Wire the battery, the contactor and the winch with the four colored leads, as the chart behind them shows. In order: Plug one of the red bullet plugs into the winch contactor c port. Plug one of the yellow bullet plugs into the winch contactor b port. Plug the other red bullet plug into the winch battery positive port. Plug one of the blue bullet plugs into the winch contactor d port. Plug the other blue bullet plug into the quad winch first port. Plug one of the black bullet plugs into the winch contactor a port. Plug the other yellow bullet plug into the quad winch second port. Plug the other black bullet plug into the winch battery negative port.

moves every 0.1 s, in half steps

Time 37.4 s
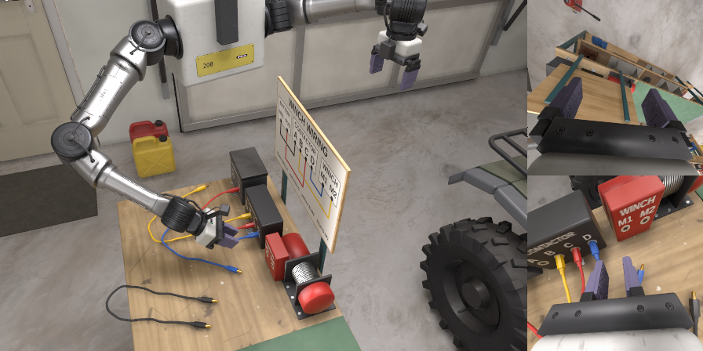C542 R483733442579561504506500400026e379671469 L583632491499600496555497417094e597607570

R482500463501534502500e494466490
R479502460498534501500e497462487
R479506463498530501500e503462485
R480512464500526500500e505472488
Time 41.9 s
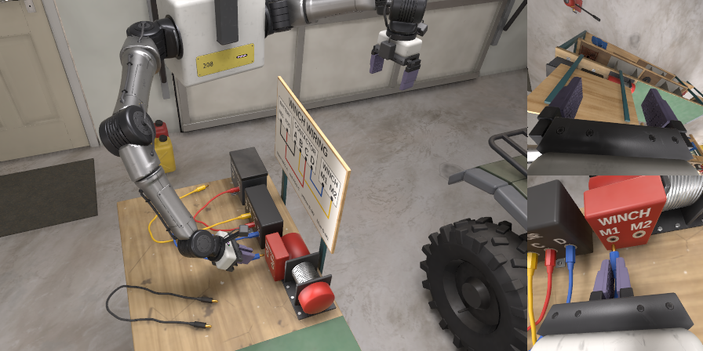C542 R494741434574562526533501405008e421649455 L583632491499600496555497417094e597607570

hold
R504498499
R511498501499500498500
R518498506
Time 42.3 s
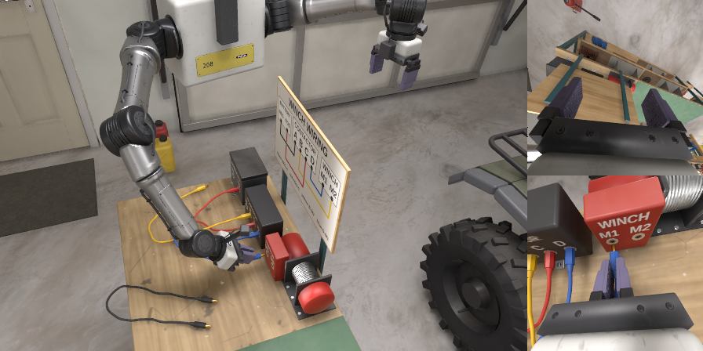C542 R495741434574562526532500405008e422649455 L583632491499600496555497417094e597607570

R523500509
R526498509
R528494508500500497500
R531494508
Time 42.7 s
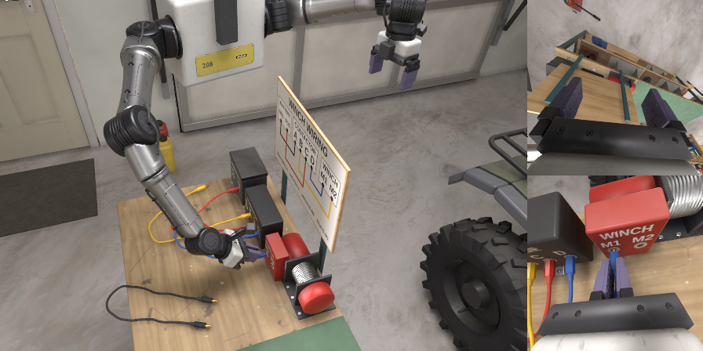C542 R499741435574562525532500405008e424649456 L582632491499600496555497416094e597607570

R528494508500500494500
R528496508
R526500509
R519502507
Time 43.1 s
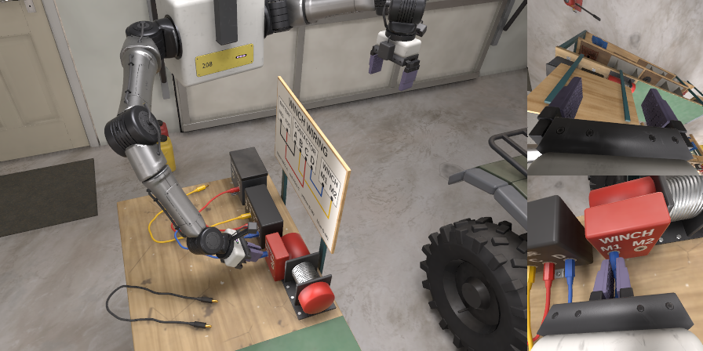C542 R500741435575562525532499405008e425650456 L582632491499600496555497416094e597607570

R501500502502500499500
R493500498
R492500497
hold
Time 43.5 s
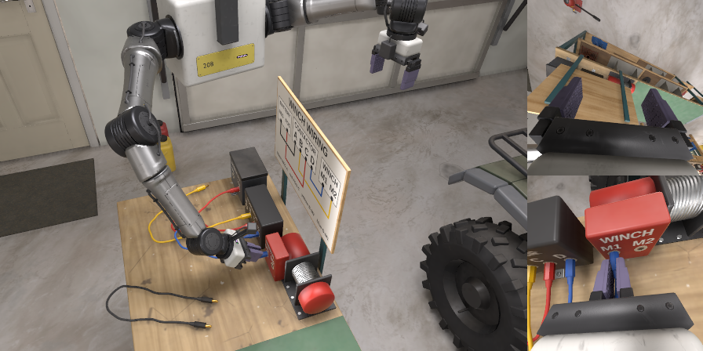C542 R500741435575561526532500405008e424650456 L583632491499600496555497417094e597607571

hold
R495500497498500501518
hold
hold
hold
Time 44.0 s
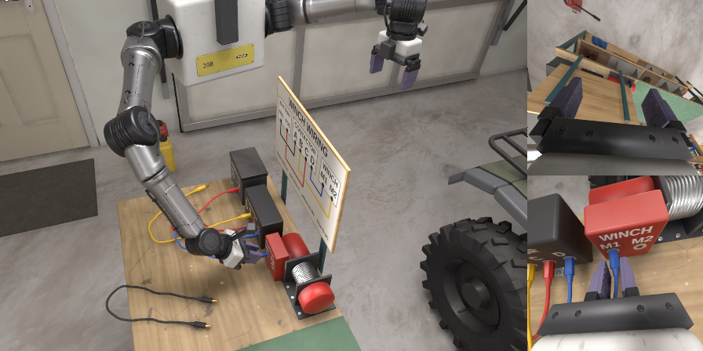C542 R499741435575562525532499405023e424650456 L583632491499600496555497417094e597607570

hold
hold
R496492498
R482472492
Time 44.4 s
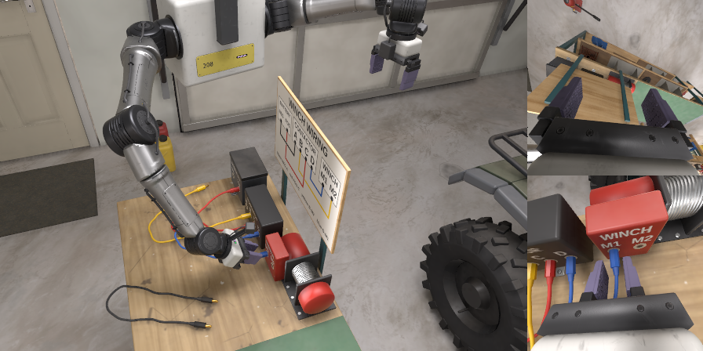C542 R499741435575562525532500405026e423649455 L583632491499600496555497417094e597607570

R465460480500502500500
R445466463500508500500
R430478449501518502500
R428490443501526502500
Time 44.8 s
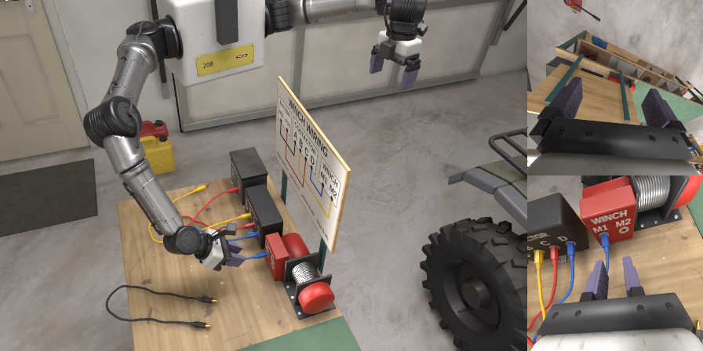C542 R486733426576562518523500403026e414642454 L583632491499600496555497417094e597607570

R432498442500530503500e440500504
R436500444500532503500
R436500447500534500500
R435504445498532501500
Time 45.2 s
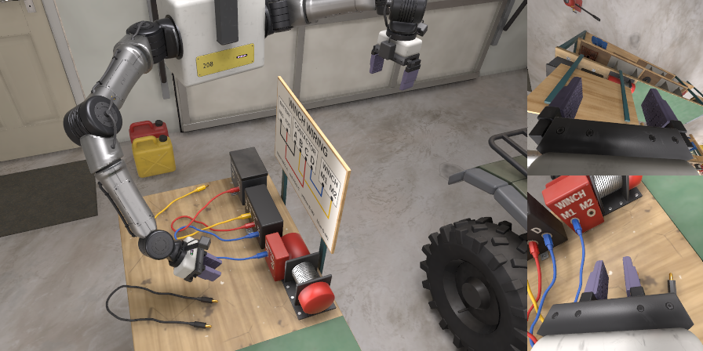C542 R471733414578563499499500400026e402643455 L583632491499600496555497417094e597607570

R437510448500528503500
R450514456501522502500
R464514470500514500500
R483508486
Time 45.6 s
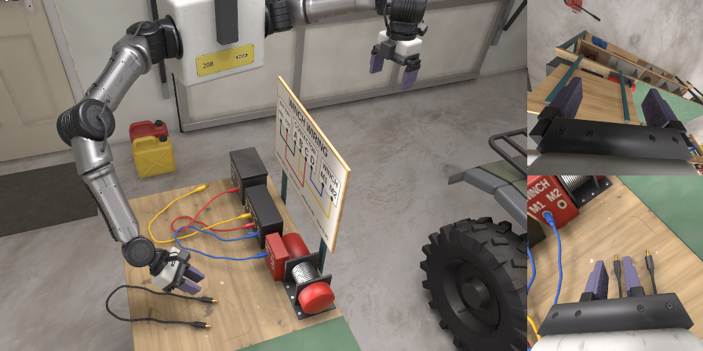C542 R461736405576564488485500401026e397645456 L583632491499600496555497417094e597607570

hold
hold
hold
R500500500
hold
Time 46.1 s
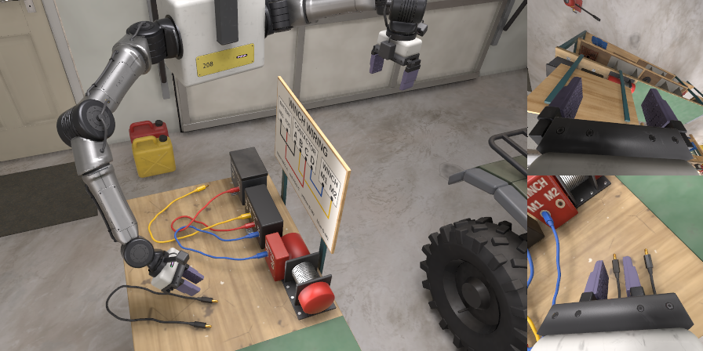C542 R461736405576563488485500401026e397645457 L583632491499600496555497417094e597607570

R503516503500502500500
R504538507
R502554509501502502500
R501560507
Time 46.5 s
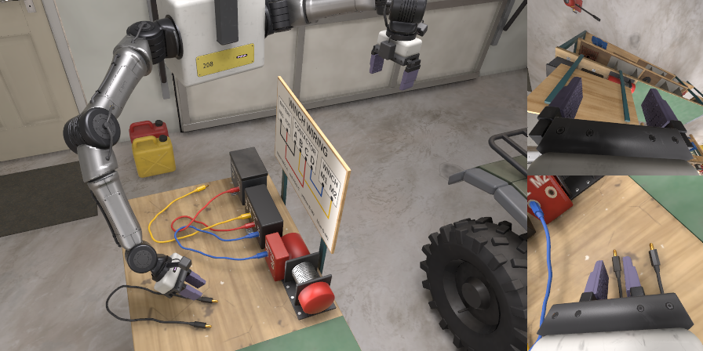C542 R462745406576564488484500401026e399651457 L583632491499600496555497417094e597607570

R503550503498502501500
R501538502
R499522498
hold
